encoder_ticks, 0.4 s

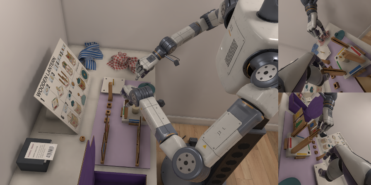R joints -6 55 -30 121 29 -26 -3, 439 -198 146, 40 6 -92, 60 73 31, 20, tips 15 23 124, 15 70 125, 6 44 74, -10 40 66, -22 39 59. L joints 42 32 -70 103 51 -45 -33, 494 -7 149, 37 -6 -93, -2 100 -7, 3, tips 15 -33 124, 16 -59 125, 7 -44 68, -10 -40 61, -20 -38 55. Torso joints 856. Base. Camera 477 733 997, -3 -69 -72, -100 -4 8
1984,2678,1704,3422,2379,1755,2017,20,15,23,124,15,70,125,6,44,74,-10,40,66,-22,39,59,2527,2410,1255,3215,2631,1540,1676,3,15,-33,124,16,-59,125,7,-44,68,-10,-40,61,-20,-38,55,856,0,0,2048

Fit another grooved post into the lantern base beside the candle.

1984,2678,1704,3422,2378,1755,2017,20,15,23,124,16,70,125,6,44,73,-10,40,66,-21,39,59,2520,2406,1251,3200,2628,1553,1668,0,19,-62,111,22,-29,111,7,-43,68,-10,-40,61,-20,-38,55,856,0,0,2048
